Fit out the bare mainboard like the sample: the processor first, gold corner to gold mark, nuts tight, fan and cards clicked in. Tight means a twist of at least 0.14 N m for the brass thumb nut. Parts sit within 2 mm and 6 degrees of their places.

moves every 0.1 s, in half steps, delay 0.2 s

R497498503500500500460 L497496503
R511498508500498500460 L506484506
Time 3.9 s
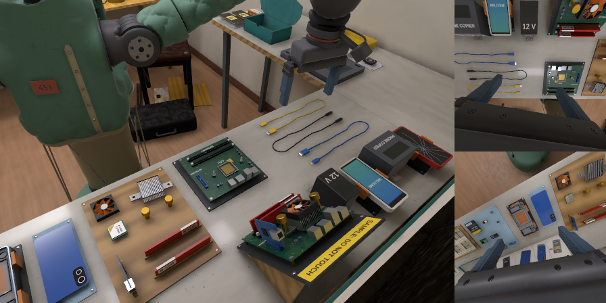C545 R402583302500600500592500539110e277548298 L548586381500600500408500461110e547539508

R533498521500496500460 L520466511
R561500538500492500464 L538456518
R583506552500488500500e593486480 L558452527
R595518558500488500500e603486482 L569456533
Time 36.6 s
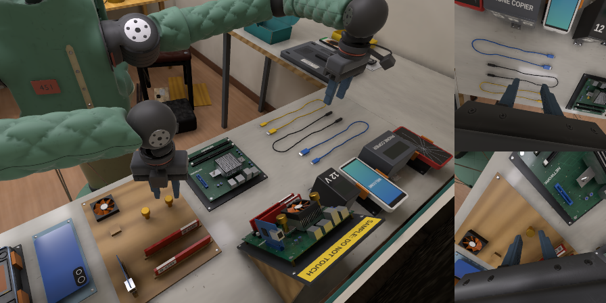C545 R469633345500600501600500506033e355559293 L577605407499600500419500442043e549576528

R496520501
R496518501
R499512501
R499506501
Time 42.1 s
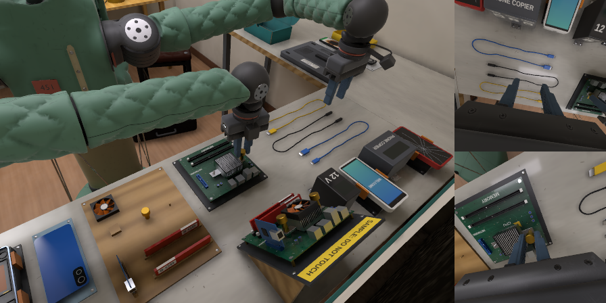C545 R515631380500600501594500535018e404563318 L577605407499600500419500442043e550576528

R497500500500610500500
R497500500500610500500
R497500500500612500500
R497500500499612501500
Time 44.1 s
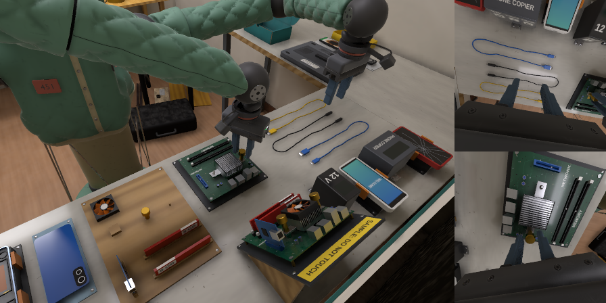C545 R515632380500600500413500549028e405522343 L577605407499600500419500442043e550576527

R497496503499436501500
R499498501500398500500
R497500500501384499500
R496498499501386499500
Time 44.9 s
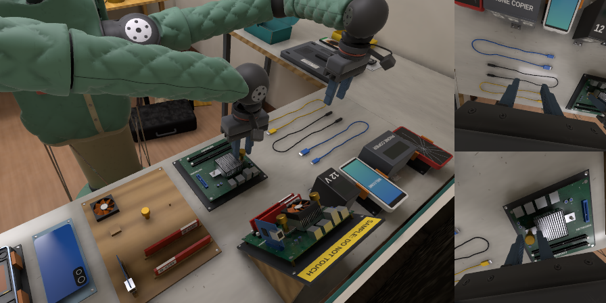C545 R515632380500600500417500445026e404537330 L577605407499600500419500442043e550576528

R499498501500388500500
R497498500500388500500
R496498501500386500500
R497496503500386500500e510546490
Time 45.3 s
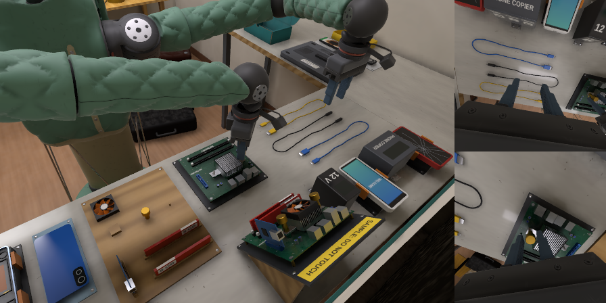C545 R515632380500600500485500401026e404547324 L577605407499600500419500442043e550576528

R499496501500390500500
R497498500500388500500
R497498500500388500500
R496498501500390500500
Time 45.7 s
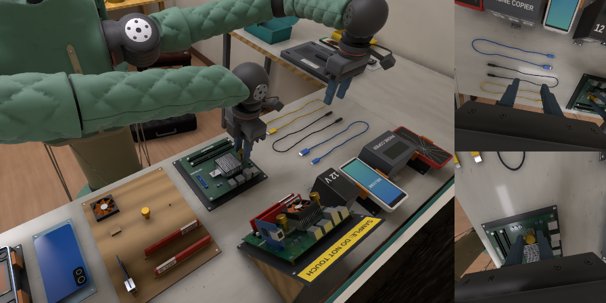C545 R515632380500600500565500424026e404556321 L577605407499600500419500442043e550576528

R497496503500390500500e511532500
R499496501500394500500
R499496501500396500500
R497498503500392500500
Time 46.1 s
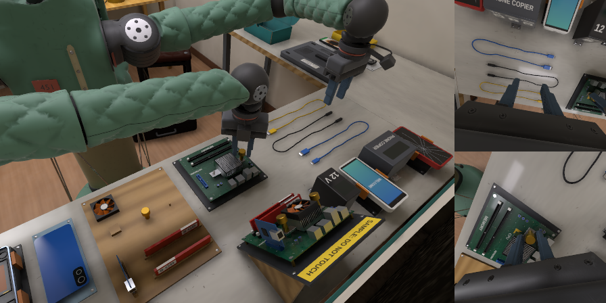C545 R515632380500600500600500499026e404563318 L577605407499600500419500442043e550576528

R496498501500392500500
R497498500500394500500
R497498500500394500500
R499496501500394500500
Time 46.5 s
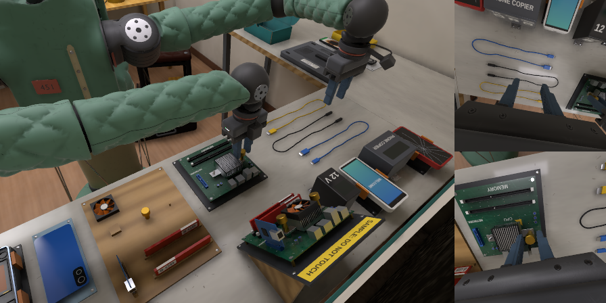C545 R515632380500600500570500572026e405569317 L577605407499600500419500442043e550576528

R497496503500400500484
R496498501500436500500
R497498500500474500500
hold
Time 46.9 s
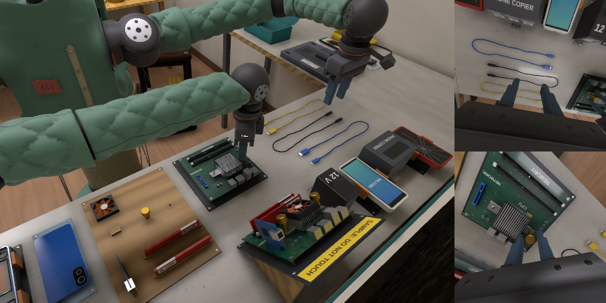C545 R515632380500600500499500600026e405573316 L577605407499600500419500442043e550576528

R499496501500506500500
R499496501500542500500
R499496501500582500500e506486508
R499496501500602500500
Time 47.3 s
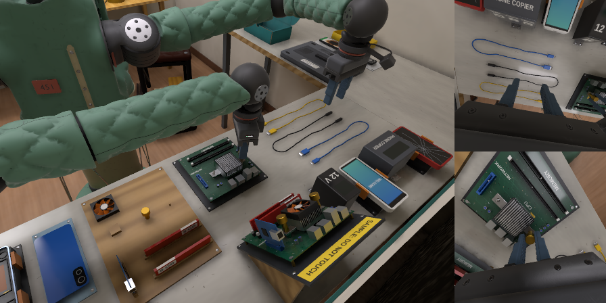C545 R515632380499600500488500599018e405574316 L577605407499600500419500442043e550576528

R499496501500606500500
R497496500500608500500
R497496500500608500500
R497496500500608500500
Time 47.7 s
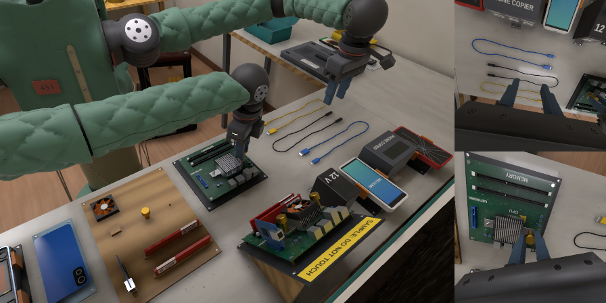C545 R515632380500600501555500584018e405570317 L577605407499600500419500442043e550576528

R497494500500608500500
R497494500500604500500
R497492500500606500500
R497492500499610501500e510468518
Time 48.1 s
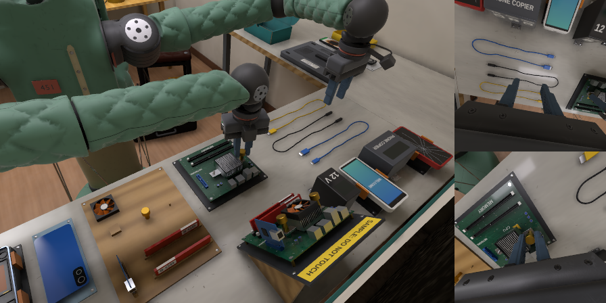C545 R515632380500600501599500516018e404565318 L577605407499600500419500442043e550576528

R497490500499612501500
R497490500500612500500
R497488500500612500500
R497488500499610501500
